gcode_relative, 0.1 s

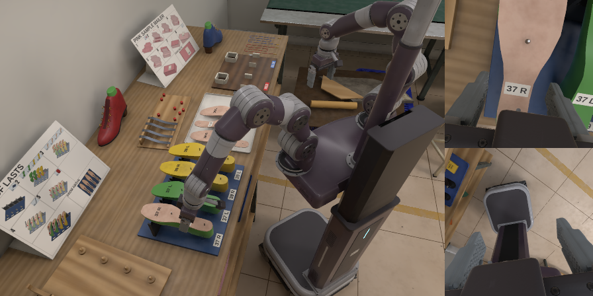R 321 -135 1111, 0 0 -100, 0 -100 0, 94. L 88 600 977, 18 19 -96, 71 -70 0, 75. Base. Camera -467 724 1946, 60 -29 -75, -48 -88 -4

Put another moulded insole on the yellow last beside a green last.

T2 G91 G1 X6.4 Y-7.2 Z11.1
